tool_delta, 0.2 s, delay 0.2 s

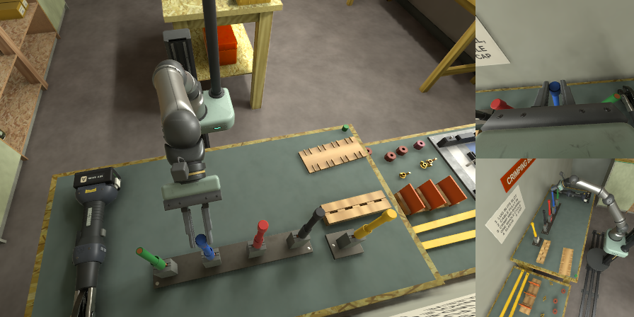R -70 511 125, 17 53 -83, -98 0 -21, 22. Base. Camera 1938, 1 85 53, 100 -1 0

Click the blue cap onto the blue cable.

R487498509501500500495
